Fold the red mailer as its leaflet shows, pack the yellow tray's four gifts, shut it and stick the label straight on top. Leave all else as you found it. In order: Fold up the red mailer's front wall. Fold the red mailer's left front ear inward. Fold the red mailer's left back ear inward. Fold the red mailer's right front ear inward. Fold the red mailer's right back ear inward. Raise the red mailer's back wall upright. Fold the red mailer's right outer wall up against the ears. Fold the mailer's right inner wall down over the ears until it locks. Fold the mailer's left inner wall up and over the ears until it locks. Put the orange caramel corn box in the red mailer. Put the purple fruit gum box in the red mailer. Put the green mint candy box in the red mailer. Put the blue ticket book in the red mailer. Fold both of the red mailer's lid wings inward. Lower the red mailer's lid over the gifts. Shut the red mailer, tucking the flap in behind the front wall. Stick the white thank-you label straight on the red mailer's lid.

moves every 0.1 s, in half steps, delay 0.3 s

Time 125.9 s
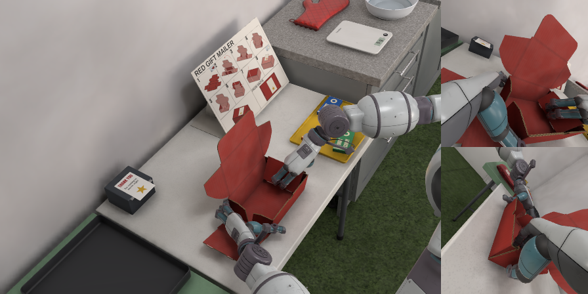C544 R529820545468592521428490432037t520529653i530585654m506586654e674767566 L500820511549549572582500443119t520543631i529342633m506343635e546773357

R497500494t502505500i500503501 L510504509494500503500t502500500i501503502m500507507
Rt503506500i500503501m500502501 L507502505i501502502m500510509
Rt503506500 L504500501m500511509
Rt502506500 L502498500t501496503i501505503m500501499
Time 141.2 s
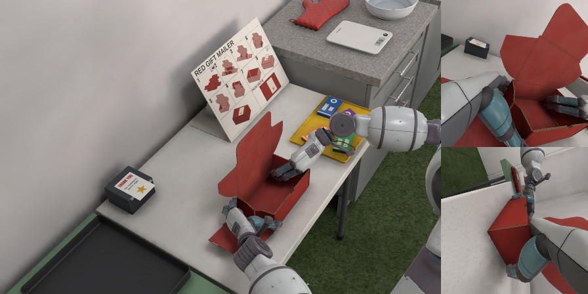C544 R526821556439574528444485418037t522529653i530587655m505586654e680780545 L501820512548555568582501442119t521521647i530363648m506365652e544772358

R509462494485498460500i499499500
R509456494485498460500e437478537
R511456494485498460500
R511456492487498460500
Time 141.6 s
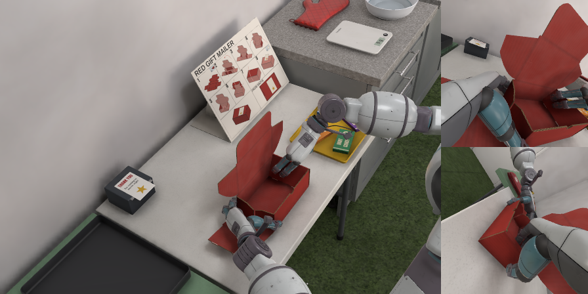C544 R528815555460589521442493419036t522529653i530586655m505586654e672776554 L500820512548555568582501442119t521521647i530363648m506365652e544772358

R514460502488498465500i500501500
R520468511490498473500
R525480516493500481500
R521486519496500488500
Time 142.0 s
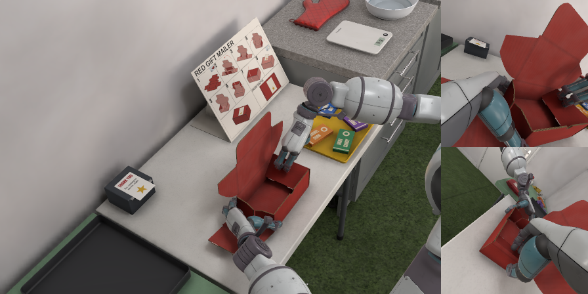C544 R532807553485598512442501419036t522529653i529585655m505586654e660771561 L500820512548555568582501442119t521521647i530363648m506365652e544772358

R514494514
hold
hold
hold
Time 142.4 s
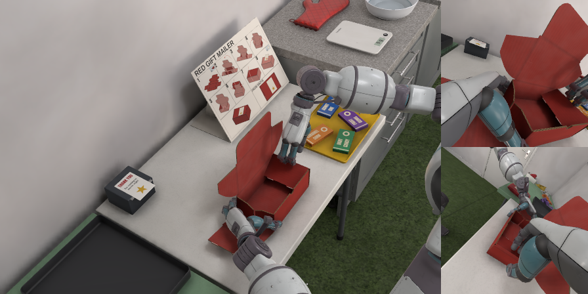C544 R536802556499600507443505418037t522529653i530586655m505586654e656767565 L500820512548555568582501442119t521521647i530363648m506365652e544772358

hold
hold
hold
R500502498
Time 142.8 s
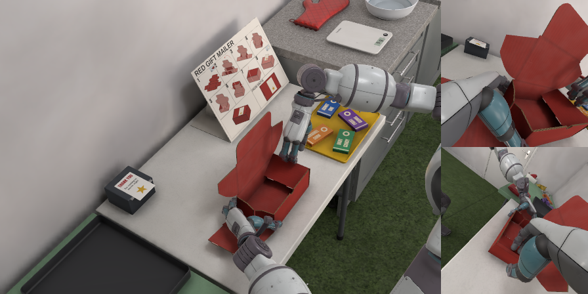C544 R537802557500600507443505418037t522529653i530586655m505586654e656767566 L500820512548555568582501442119t521521647i530363648m506365652e544772358

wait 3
R492504491494500501500t500497500i500503500m500504500
R485510482488502502500t500493500i500507500m500507500
R477520473484502503500t500490500i500510500m500510500
R477526471482502503500t500491500i500509500m500509500
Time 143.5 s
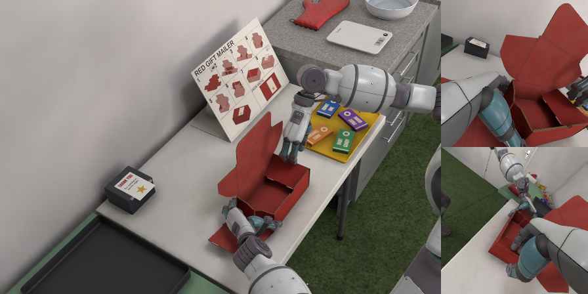C544 R537802556499600507443505418037t522529653i530586655m505586654e656767566 L500820512548555568582501442119t521521647i530363648m506365652e544772358

R482534477483500507500
R490542486485500509500
R495544493487500508500
R497540494489500508500
